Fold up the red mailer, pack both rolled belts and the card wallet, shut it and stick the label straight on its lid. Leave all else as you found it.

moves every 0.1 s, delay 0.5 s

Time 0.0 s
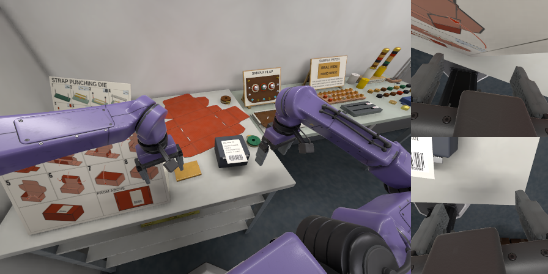C545 R555606331500600500589500545094e618579284 L466604313500600500589500545094e411530253 E474545

hold
R500497500 L500497500
R500491500e500491500 L500491500e500491500
R500481500e500482500 L500481500e500482500
R500473500e500474500 L500473500e500474499
R500469499e500473501 L500469499e500473499
R500471499e500474501 L500471499e500474499
R500474500e500475500 L500474500e500475500
R500477500e500476500 L500477500e500475500
R500481500e500477498 L500481500e500477502
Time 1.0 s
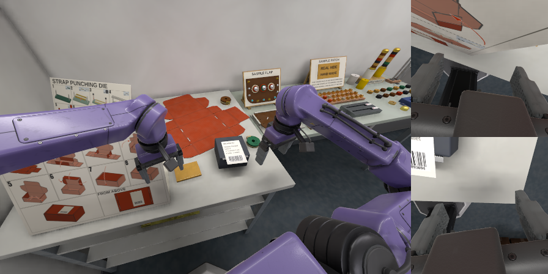C545 R555605331500600500589500545094e618578284 L466603313500600500589500545094e411528252 E474545

Re501484498 L500489500e499484501
hold
R499500500 L499500500
hold
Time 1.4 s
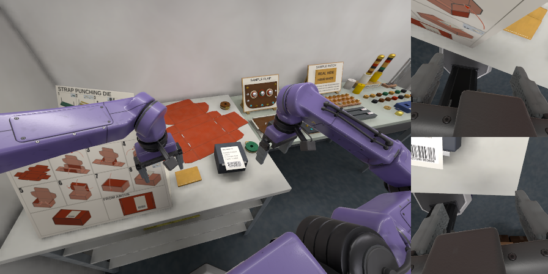C545 R555604331500600500589500545094e618577284 L466602313500600500589500545094e411528252 E474545

hold
hold
hold
R500499502
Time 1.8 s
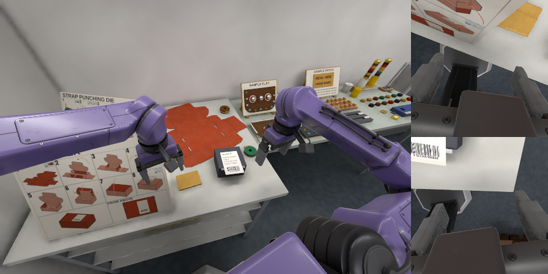C545 R555606331500600500589500545094e618579284 L466604313500600500589500545094e411530253 E474545

R500497508501500499500
R499494517502500498500
R497490528502499497500
R494487538503498496500
R488486547504497495500 L500500500
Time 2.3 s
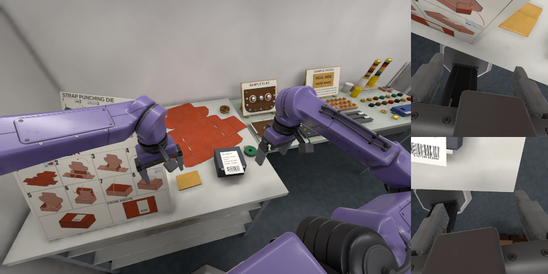C545 R555606331500600500589500545094e618579284 L466604313500600500589500545094e411530253 E474545

R479485553505496496500e474475541
R469486557505495497500e466479546
R458489558504494499500e457485549
R447495557503492500500e449491550
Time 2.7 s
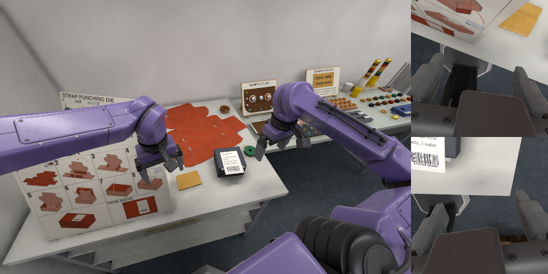C545 R554603340503600502589496546094e615574291 L466604313500600500589500545094e411530253 E474545

R438502553502491502500e444498547
R431511546500491504500e441507542
R427519536498492506500e438515537
R427527527496492506500e439521529
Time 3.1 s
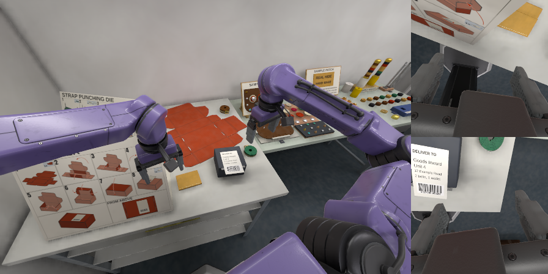C545 R546598357507599507587490549094e604566306 L466604313500600500589500545094e411530253 E474545

R431532518495493507500e442524523
R438535510494494507500e448525515
R446534503493495506500e456525508
R456531498494496505500e463522505
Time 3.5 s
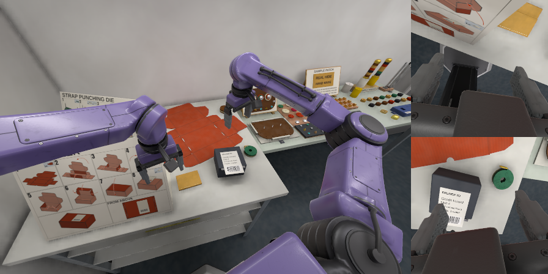C545 R525600375504600507581492558094e583567322 L466604313500600500589500545094e411530253 E474545

R467526496495497504500e473518502
R479517497497498503500e483511501
R490509498e493506500
Re498503500
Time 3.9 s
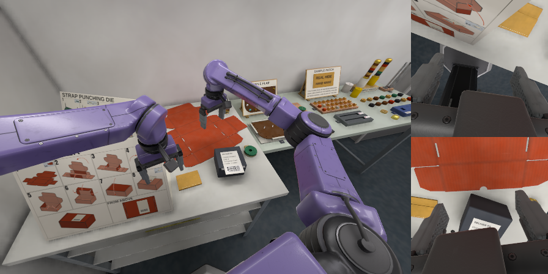C545 R501611382497600500576503565094e563575329 L466604313500600500589500545094e411530253 E474545

hold
hold
hold
B500500499
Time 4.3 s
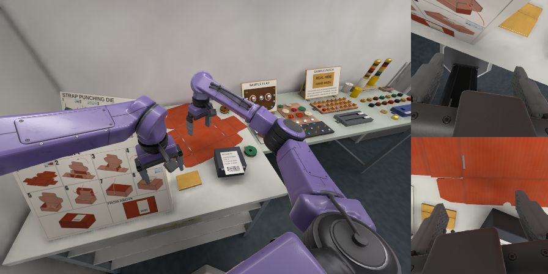C545 R489620381492599493574510567094e555580329 L466604313500600500589500545094e411530253 E474545

B500500494
B500500486
B500500476
B500500467
R502500500 B500500459
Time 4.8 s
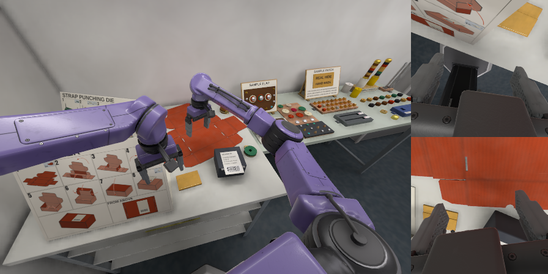C545 R489620380492599493574510567094e555581329 L466604313500600500589500545094e411530253 E474545

L501500500 B500500452
L501500500 B500500445
R501499500 B500500438
B500500432
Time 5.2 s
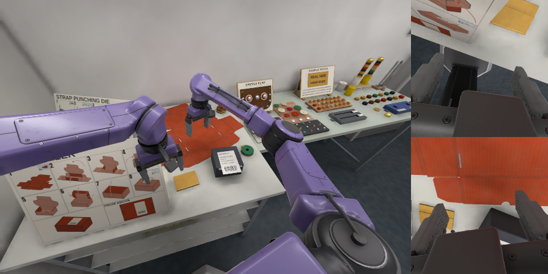C545 R489620381492599493574510567094e557581329 L466604313500600500589500545094e412530254 E474545

L501499500 B500500427
R501500500 B500500422
R501500500500501500500 L501499500 B500500418
L501500500 B500500415
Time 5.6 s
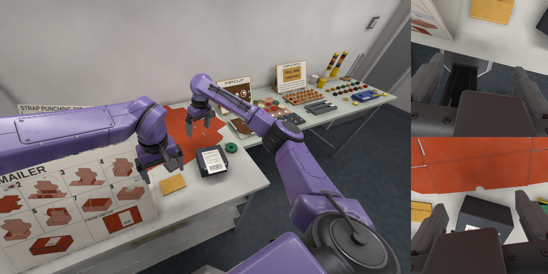C545 R490620380492599493574510567094e559581328 L466604313500600500589500545094e412530255 E474545

B500500413
B500500412
B500500411
R500499499 B500500412
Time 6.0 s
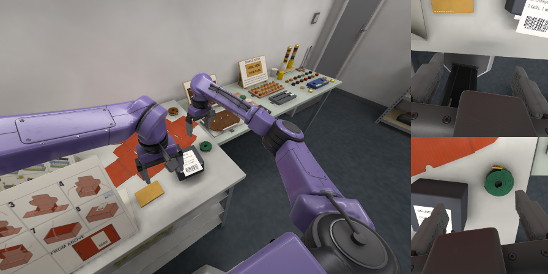C545 R490620381492599493574510567094e556581329 L467604313500600500589500545094e412530253 E474545

B500500413
B500500416
B500500419
B500500423
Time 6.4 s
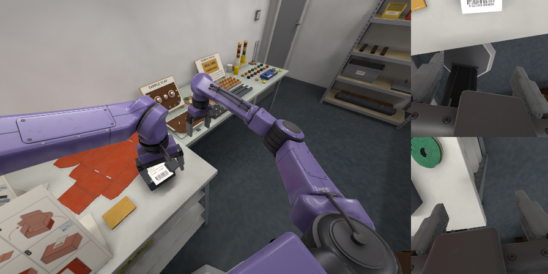C545 R490620381492599493574510566094e560581328 L467604313500600500589500545094e413530256 E474545

B500500428
B500500433
R499500499 B500500440
L499500499 B500500447
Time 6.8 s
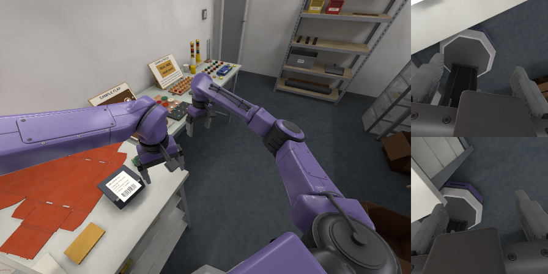C545 R490620381492599493574511566094e556581329 L467604313500600500589500545094e412530253 E474545

B500500454
B500500462
R498500500 B500500470
B500500479
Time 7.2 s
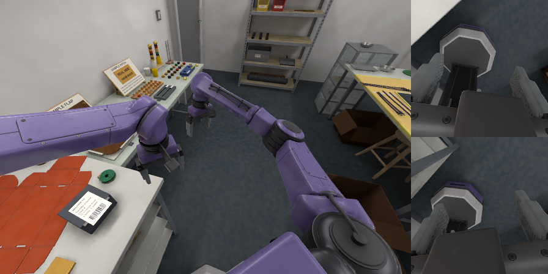C545 R490620381492599493574511566094e556581329 L467604313500600500589500545094e411530253 E474545

R498499500500499500500 B500500488
R498499499 L498500499 B502500496
B512500500
R499500500 B528500500
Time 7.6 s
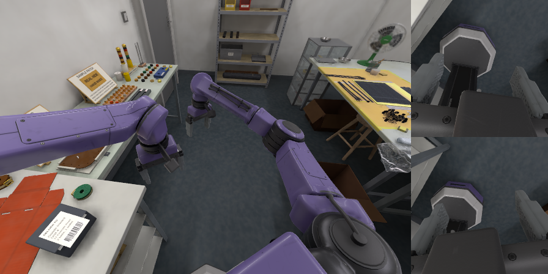C545 R490620381492599493574511566094e556581329 L467604313500600500589500545094e411530253 E474545

B544500500
B554500500
L498502505 B559500501
B557500500
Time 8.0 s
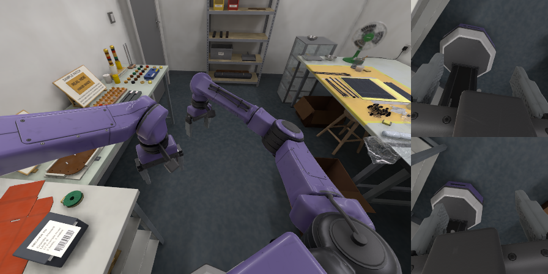C544 R489620381492599493574511567094e555581331 L466604313500600500589500545094e410530254 E474545

B550500500
B538500500
B522500500
B507500502
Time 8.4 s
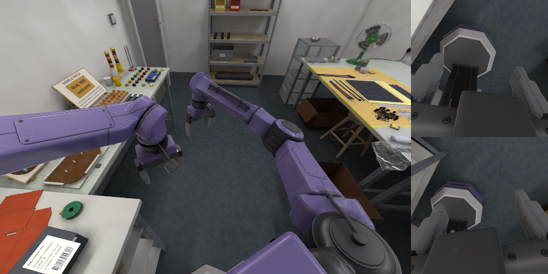C545 R489620380492599493574511567094e556580329 L466604313500600500589500545094e411530252 E474545

B500500508
B499500518
B499500529
R497502502 B500500539
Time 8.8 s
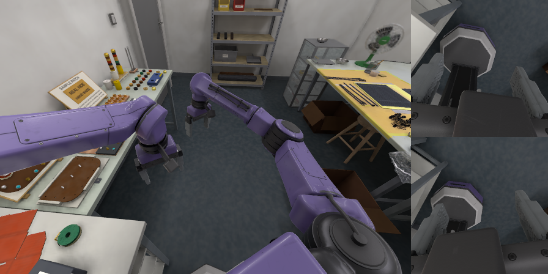C545 R490621380492599493574511567094e556580328 L467604313500600500589500545094e412530251 E474545

R497502501 L497501502 B500500548
B500500555
R499499498 L499499498 B500500562
B500500569
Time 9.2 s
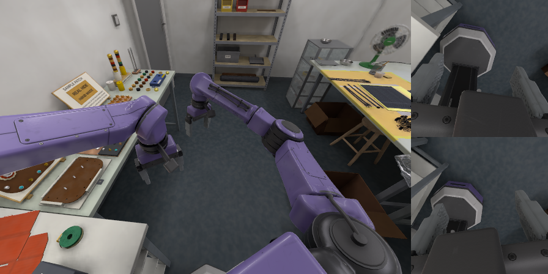C544 R489620381492599493574511567094e553581331 L466604313500600500589500545094e410530252 E474545

R498500500 B500500575
B500500580
B500500583
B500500585
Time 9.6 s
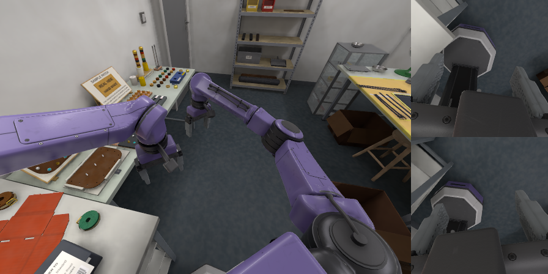C545 R489620380492599493574511567094e552581330 L466604313500600500589500545094e410530250 E474545

B500500587
L500500499 B500500587
B500500586
B500500583
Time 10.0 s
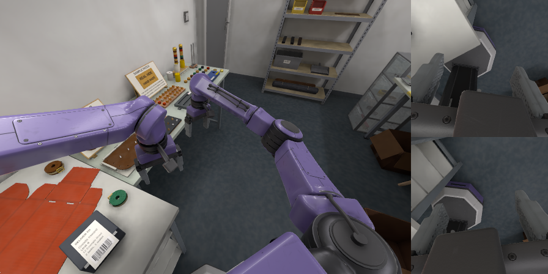C545 R489620380492599493574511567094e551580331 L466604313500600500589500545094e410530249 E474545

B500500580
B500500576
B500500571
B500500564
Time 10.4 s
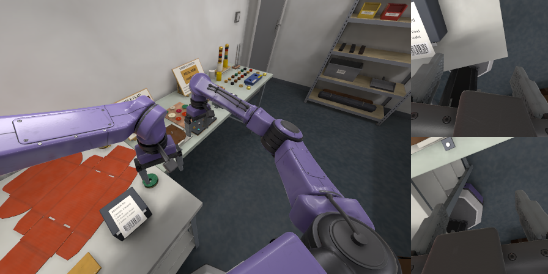C545 R489620380492599493574511567094e551580331 L466604313500600500589500545094e410530250 E474545

R501499500 B500500556
B500500547
B500500539
R502500500 L501500500 B500500530
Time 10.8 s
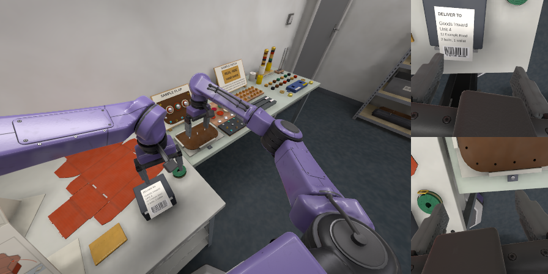C545 R489620380492599493574511567094e552581331 L466604313500600500589500545094e410530250 E474545

B500500520
L502500501 B500500510
R502500500
hold
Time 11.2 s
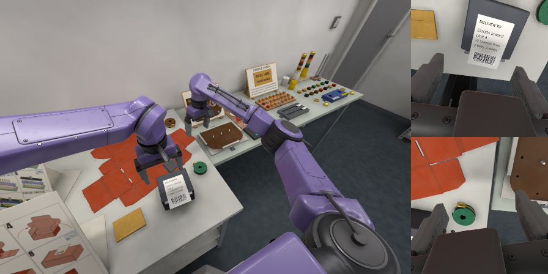C545 R489620381492599493574510567094e554580330 L466604313500600500589500545094e411530251 E474545

hold
hold
hold
E504500
